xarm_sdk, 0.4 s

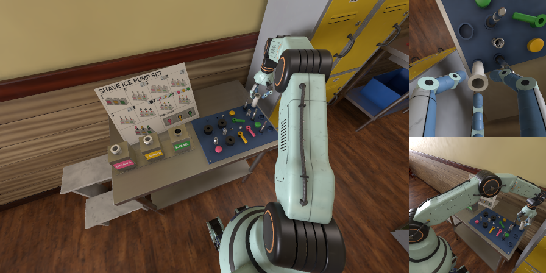R 559 -336 104, 0 0 -100, 75 66 0, 46, tips 0 -31 147, 27 16 146, -27 16 147. Base. Head -21 57. Camera 38 184 703, 51 -20 -84, -36 -93 0
arm.set_servo_cartesian([558.8, -335.9, 103.6, -179.8, 0.2, 131.4])
arm.set_gripper_position(276)
arm.move_thumb(0.0, -30.7, 146.7)
arm.move_index(27.2, 15.8, 146.2)
arm.move_middle(-26.8, 15.7, 146.7)
base.move(0.0, 0.0, 0.0)
head.move(-21.2, 56.8)

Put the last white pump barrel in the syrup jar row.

arm.set_servo_cartesian([559.1, -336.2, 96.6, -179.8, 0.3, 131.4])
arm.set_gripper_position(191)
arm.move_thumb(0.0, -22.7, 146.7)
arm.move_index(21.9, 13.1, 146.2)
arm.move_middle(-19.8, 11.3, 146.7)
base.move(-0.1, 0.0, 0.0)
